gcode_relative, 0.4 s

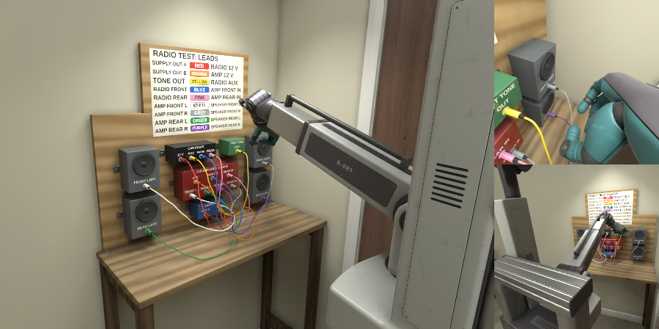R 749 -26 1198, 47 9 -88, 18 -98 -1, 7, tips 18 29 104, 18 66 105, 6 36 87, -8 31 78, -18 32 70. Base. Camera -273 644 1419, 83 -50 -24, -51 -86 2

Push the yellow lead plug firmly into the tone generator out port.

G91 G1 X-35.7 Y-7.1 Z14.9 A-0.2 B0.4 C0.6 S26.9
M100 (thumb) -1.3 -11.3 3.0
M100 (index) -1.3 11.5 1.6
